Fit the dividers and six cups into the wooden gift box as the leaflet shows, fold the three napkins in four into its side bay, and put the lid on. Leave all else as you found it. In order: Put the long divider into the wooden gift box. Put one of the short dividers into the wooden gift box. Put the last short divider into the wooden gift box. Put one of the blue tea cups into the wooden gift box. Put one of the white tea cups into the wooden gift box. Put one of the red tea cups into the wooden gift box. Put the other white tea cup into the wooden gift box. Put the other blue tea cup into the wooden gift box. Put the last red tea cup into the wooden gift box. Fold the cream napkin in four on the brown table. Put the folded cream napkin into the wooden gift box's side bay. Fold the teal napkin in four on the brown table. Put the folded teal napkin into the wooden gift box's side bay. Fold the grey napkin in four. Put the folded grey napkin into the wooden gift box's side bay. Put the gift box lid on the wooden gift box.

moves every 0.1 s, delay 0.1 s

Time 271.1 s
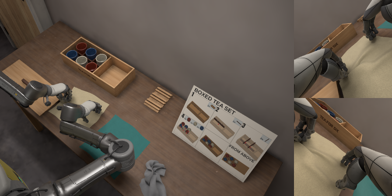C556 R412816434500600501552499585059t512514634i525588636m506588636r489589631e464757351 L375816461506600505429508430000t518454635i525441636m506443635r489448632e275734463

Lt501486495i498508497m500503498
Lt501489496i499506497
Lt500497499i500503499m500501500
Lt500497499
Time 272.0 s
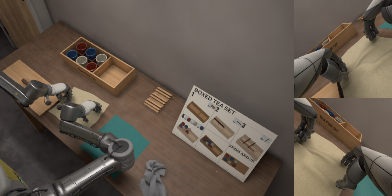C556 R412816434500600501554499584059t512514634i525588636m506588636r489589631e464757351 L376816461503600503431505428011t516463634i526434635m506436634r489434632e276733464

R501498501 L501498498498498502500
R500500501 L501499499
R500502500 L501501499
R500503499 L500504499
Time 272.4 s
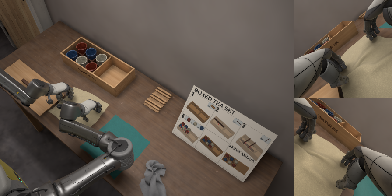C556 R412816435500600501555499583059t512514634i525588636m506588636r489589631e463757352 L376816461501600501432502426023t515469634i525430635m506429635r489428632e278733464

R500504498 L500505498
R500505498 L500505498
R500505499 L500504499
R500505499 L500504499
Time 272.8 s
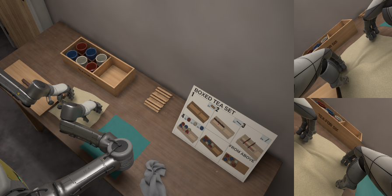C556 R412818435500600501555499583059t512514634i525588636m506588636r489589631e463759352 L376818460501600501432501426023t515470634i525430635m506429635r489428632e278735464

R500504499 L500504499
R500503499 L500503499
R500502499 L500502499
R500502499 L500502499
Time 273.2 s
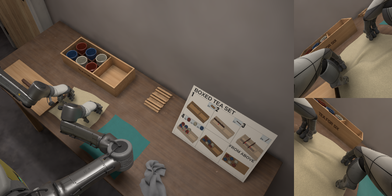C556 R412820435500600501555499583059t512514634i525588636m506588636r489589631e462760352 L376820461501600501432502426023t515470634i525430635m506429635r489428632e278736464

L500502498
R501501499
L500502499t500502500i500498500m500498500r500498500
Lt499503501
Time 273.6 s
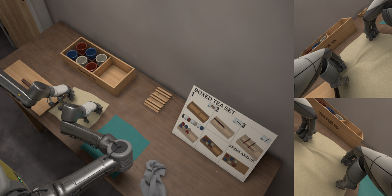C556 R412820435500600501555499583059t512513634i525588636m506588635r489589631e462760352 L376821461501600501432502426023t515469634i525429635m506429635r489428632e278736464

Rm500501500 L500502499500500501500t499504501i500498500
Lt499506501i500496500m500497500r500497500
Rt500499499 Lt499507501
Lt499508501
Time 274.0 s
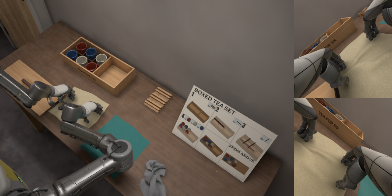C556 R412820435500600501555499583059t512513634i525588636m506588635r489589631e462760352 L376821461500600501432501426028t515470634i525426635m507426635r489424632e279736464

Lt499508501i500498501
R500500498 Lt498511501i500496501m500497501r500498500
Rt500501501 Lt498511501i500495501
Lt498510500i500495500m500498500
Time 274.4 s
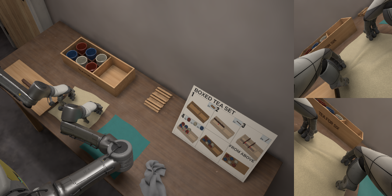C556 R412820435500600501555499583060t512513634i525589636m506589635r489589631e462760352 L376820461500600501432501426038t514477634i525423636m507423636r489422632e279736464

Ri499500499 Lt499507500
Lt499508500i500495500m500497500r500497500
Li500495500
Lt499508500i500493500m500495500r500496500
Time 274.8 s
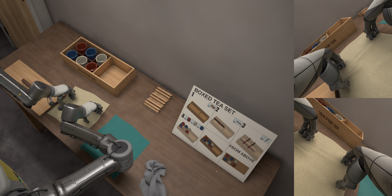C556 R412820435500600501555499583060t512513634i524589635m506589635r489589631e462760352 L376820461500600501432501426046t513482634i524419635m507421635r489420632e279736464

Ri501500501m501501500
Rt500500499 Lt499507500i501493500m500494500r500496500
Lm500494500
Lt499506500i501493500m500493500r500496500
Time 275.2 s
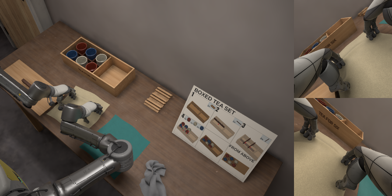C556 R412820435500600501555499583060t512513634i525589636m507589635r489589631e462760352 L376821461500600501432501426056t513486634i525412635m507415635r489416632e279736464

Rt500499500i500501500m500501500r500502500 Lt499506500m499494500r500496500
Rt500497501i500503500m499503500r500503500 Lt499507500i500494500m499493500r500496500
Li500496500
Rt500498500i499503499m499503500 Lt499505500i500498500
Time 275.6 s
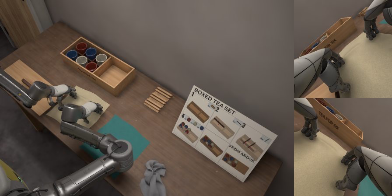C556 R412820435500600501555499583063t512512634i525591636m506592635r489592631e462760352 L376821461500600501432501426066t512489634i525406635m506407635r489411632e279736464

Ri500501500m500501500 Lt500495500i499503500m501500500r500501500
Rm500499500 Lt501482499i499510500m501505500r500502500
Rt500498500i500499500 Lt502471495i499516499m500509499
Lt502472495i499515499m500509499r500502500
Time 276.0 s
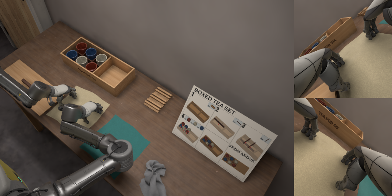C556 R412821435500600501555499583064t512511634i525592636m506591635r489592631e462760352 L376821461500600501432501426045t514475633i524415635m507412634r489413632e279736464

Rt500497500i500501500m500501500r500501500 Lt501483496i499511499m500508499r500504500
Rt499496500i500503500m500503500r500503500 Lt498499500i500504500m500503500r500502500
Rt499496500 Lt496516504i501494501m500496501r500497500
Rt499496500i500501500m501504501 Lt495527504i501487501m500490501r500493500
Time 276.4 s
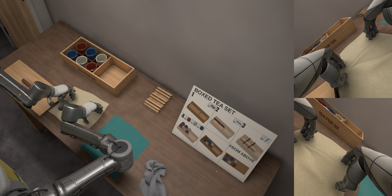C556 R412821435500600501555499583068t512509634i525593635m506592635r489594631e462760352 L376821461501600501432501426029t516465631i524422634m506418634r489414632e279736464

R500500499 Lt496524502i501486501m500491501
Lt497519501i501488501
Rt500501500 Lt498514500i500492500
Rt500502500 Lt498510500
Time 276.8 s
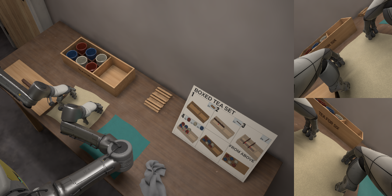C556 R412820435501600501555499583071t511506634i525594635m507594635r489595631e462760352 L376821461501600501432501426067t512491634i525407636m507408635r489409632e279736464

Rm500502500
Lt499506500i500496500m500497501r500497500
Rm499502500 Li500499500
Rt500501500 Li500502500m500496501
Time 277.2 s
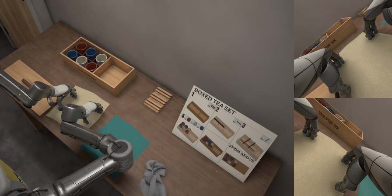C556 R412821435500600501555499583071t511507634i525594635m507595635r489595631e462760352 L376821461501600501432501426074t511497634i525403635m507408635r489406632e279736464

Lt500495500m500501500r500501499
Rt500501500m500500501 L500501499t501482500i500508500m500504500r500505500
Lt502471498i499513500m500508499
Rt500501500 Lt502471497i499513499m500509499r500505500
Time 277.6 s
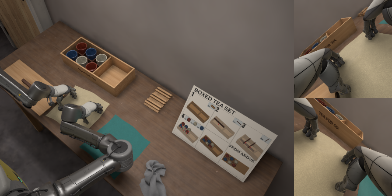C556 R412820435501600501555499583070t512508634i525594635m506595636r489595631e462760352 L376821460500600501432501426057t513485634i525412635m507412635r489410632e279736464

Lt501483497i500509499m500509499r500506500
Lt499496499i500507499m500509500r500509500
Lt498504501i500504500r500510500
Lt498505502m500504501r500510500
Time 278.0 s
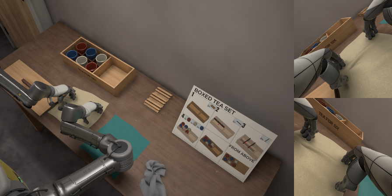C556 R412820435501600501555499583069t512508634i525594635m506594636r489595631e462760352 L376821461501600501432501426031t516469632i524420634m507423634r489420632e279736464

Lm500502501r500507500
Rm500500499 Lr500505500
Li500502500m500502500r500503500
Lr500502500
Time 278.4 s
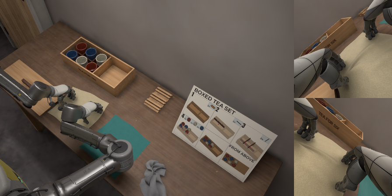C556 R412821435500600501555499583069t512508634i525594635m506594635r489595631e462760352 L376821461501600501432501426031t515471633i524422635m507426635r489428632e279736464

Lt499505501i500499501m500499501r500498500
Rm500500501 L499500498t498513501i501491501m500489501r500488501
Rm500499501 Lt497520501i501484501m500481501r500479500
L500500499t497518500i500484500m500481500r500483500
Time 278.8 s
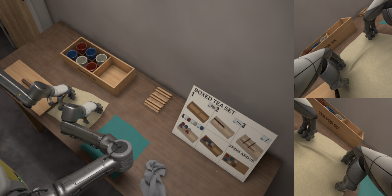C556 R412820435500600501555499583069t512508634i525594635m506594635r489595631e462760352 L376820460501600501432501426050t513482634i525414636m507417636r489416632e279736464

Lt498515499i500488499m500484499r500488499
Lt499507499i500495499m500489499
Lt500502500i500499500
Li500501500
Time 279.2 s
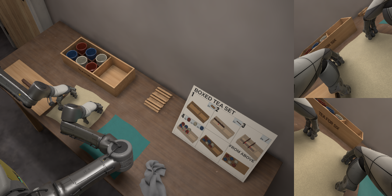C556 R412820435501600501555499583069t512508634i525594635m506594635r489595631e462760352 L376821461500600501432501426077t511495633i525403635m507401634r489404631e279736464

Lt500499500
Lt500499500i500501500m500501500
Lm500503501
Lm500504501
Lm500504501
Lm500504500
Lm500503500
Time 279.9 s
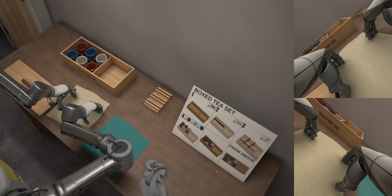C556 R412820435501600501555499583069t512508634i525594635m506594635r489594631e462760352 L376821461500600501432501426073t511494634i525404635m507405635r489404631e279736464

hold
Rm500499500r500499500 Lt500499500i500501500m500502500
Rt500504500i500498500r500496500 Lt500497500i500502500m500501500r500503500
Rt501512500i500493500m500496500r500494500 L500501499t501488500i500507500m500503500r500506500
Rt501522498i499488499m500493499r500495500 Lt501478499i499512500m500506500r500506500
Rt502529495i499484498m500490498r500495500 Lt502470496i499517499m500510499r500505500
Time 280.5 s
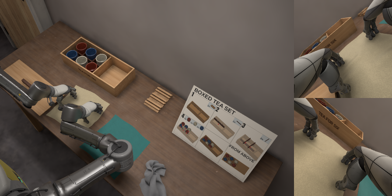C556 R412820435500600501555499583053t513519634i525586635m506590635r489589631e462760352 L376821460500600501432501426059t513485634i525411635m507408635r489409631e279736464

Rt501519497m500491499r500493500 L500501499t501479497m500510499r500506500
Rt499506499i500493500m500492500r500491500 Lt500492498i500509499m500509499r500508500
Rt497482504i501507502m500500502r500498500 Lt498501501m500507500r500510500
Rt497483503i501507502m500502502r500501500 Lt498505502i500502501r500509500
